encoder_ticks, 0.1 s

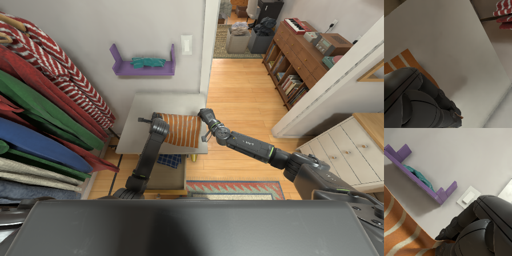R joints 34 34 -71 93 -53 -30 103, 570 -44 1038, 64 31 -71, 64 31 71, 0, tips 12 34 105, 19 41 105, 4 40 106, -11 38 102, -23 40 92. L joints 6 3 -16 99 151 66 18, 570 209 1038, 98 15 -10, 14 -33 93, 0, tips 13 -35 106, 18 -43 106, 4 -38 106, -11 -38 103, -23 -40 92. Torso joints 938. Base. Head 0 57. Camera 124 0 1599, 54 0 -84, 0 -100 0
2431,2436,1239,3101,1444,1704,3215,0,12,34,105,19,41,105,4,40,106,-11,38,102,-23,40,92,2120,2084,1868,3173,3768,2799,2250,0,13,-35,106,18,-43,106,4,-38,106,-11,-38,103,-23,-40,92,938,0,0,2048,2049,2700

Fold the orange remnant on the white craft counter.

2431,2436,1239,3102,1444,1704,3215,0,14,48,100,17,33,102,4,35,103,-11,38,102,-24,39,92,2120,2084,1868,3174,3769,2799,2250,0,14,-52,100,17,-32,102,4,-34,104,-11,-39,103,-24,-40,92,938,0,0,2048,2049,2699
